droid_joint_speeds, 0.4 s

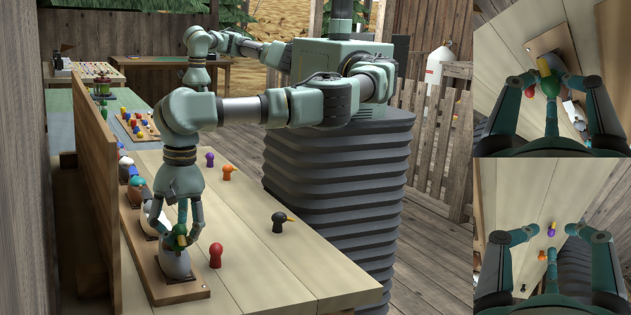R joints 111 77 -102 130 -119 114 23, 340 -361 183, 0 0 -100, -99 13 0, 47, tips 0 -31 147, 27 16 147, -27 16 147. L joints 88 43 -91 54 -122 104 -16, 611 423 100, 1 0 -100, 100 10 1, 15, tips 0 15 145, 14 -8 146, -13 -8 146. Torso joints 402. Base. Camera 829 1241 507, -36 -89 -28, -93 36 4

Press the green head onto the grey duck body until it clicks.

[0.00, 0.00, 0.00, 0.00, 0.00, 0.00, 0.00, 0.67, 0.000, 0.000, 0.000, 0.000, 0.000, 0.000, 0.000, 0.000, 0.000, -0.04, -0.02, 0.01, -0.03, 0.01, -0.04, 0.01, 0.79, 0.000, 0.000, 0.000, 0.000, 0.000, -0.004, -0.002, 0.003, -0.002, 0.000, 0.000, 0.000, 0.000]
